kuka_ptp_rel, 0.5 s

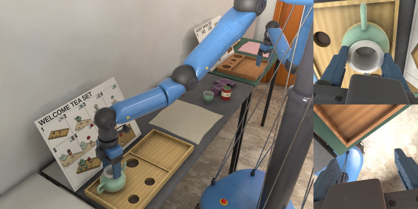R joints 24 0 114 0 -112 -24, 401 -361 121, 4 -2 -100, 0 -100 2, 94. L joints 93 45 41 0 -86 7, 53 814 101, 0 0 -100, 98 17 0, 59. Torso joints 746. Base. Camera -683 1070 863, 72 -44 -54, -51 -86 1

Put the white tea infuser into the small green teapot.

R: PTP_REL {A1 -0.08, A2 -0.01, A3 0.05, A4 -0.03, A5 -0.03, A6 0.06}
L: PTP_REL {A1 -0.01, A2 0.33, A3 -1.48, A4 0.07, A5 1.24, A6 -0.01}
L: GRIP(79.6)
